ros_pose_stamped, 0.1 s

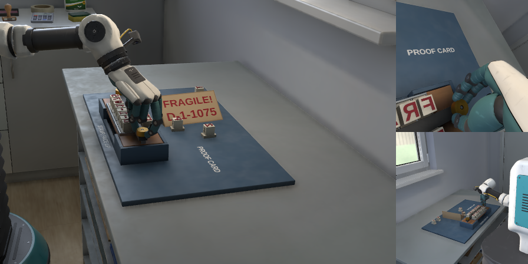R 565 -524 84, 1 0 -100, 76 -65 0, 17, tips 11 30 124, 23 58 125, 4 66 126, -10 43 56, -22 42 51. Base. Camera 473 -1571 548, 18 89 -41, 98 -18 5
pose: {position: {x: 0.5645, y: -0.5239, z: 0.0841}, orientation: {x: 0.908, y: 0.419, z: 0.004, w: 0.001}}
gripper: {position: 0.0171}
thumb: {thumb_x: 0.0109, thumb_y: 0.0298, thumb_z: 0.1239}
index: {index_x: 0.0234, index_y: 0.0584, index_z: 0.1246}
middle: {middle_x: 0.0039, middle_y: 0.0656, middle_z: 0.1263}
ring: {ring_x: -0.0100, ring_y: 0.0435, ring_z: 0.0555}
little: {little_x: -0.0220, little_y: 0.0421, little_z: 0.0505}
base: {forward: 0.0000, left: 0.0000, turn_left: 0.000}

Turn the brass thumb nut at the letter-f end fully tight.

pose: {position: {x: 0.5636, y: -0.5251, z: 0.0847}, orientation: {x: 0.909, y: 0.418, z: 0.001, w: 0.000}}
gripper: {position: 0.0235}
thumb: {thumb_x: 0.0110, thumb_y: 0.0258, thumb_z: 0.1239}
index: {index_x: 0.0234, index_y: 0.0624, index_z: 0.1246}
middle: {middle_x: 0.0029, middle_y: 0.0706, middle_z: 0.1264}
ring: {ring_x: -0.0102, ring_y: 0.0437, ring_z: 0.0554}
little: {little_x: -0.0216, little_y: 0.0421, little_z: 0.0505}
base: {forward: 0.0001, left: 0.0000, turn_left: 0.000}
